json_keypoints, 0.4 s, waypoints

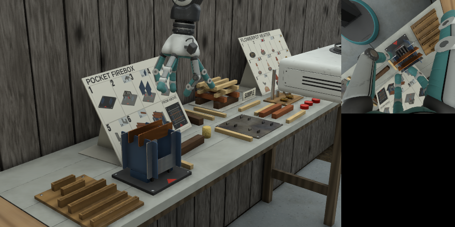R 430 286 276, -2 18 -98, 100 8 0, 53, tips 0 -34 147, 112 -36 130, 20 28 147, -21 28 146, -113 -37 129. Base. Camera -364 1114 596, 67 -67 -32, -71 -70 -1
{"arm": {"points": [432.1, 263.9, 393.9, 393.5, 283.2, 276.1, 466.3, 288.8, 275.8], "thumb": [0.0, -34.3, 146.6], "index": [112.1, -36.3, 129.6], "middle": [20.3, 27.9, 146.5], "ring": [-20.5, 27.9, 146.5], "little": [-113.2, -36.9, 128.8]}, "base": [0.0, 0.0, 0.000]}

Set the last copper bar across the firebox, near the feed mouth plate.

{"done": true}
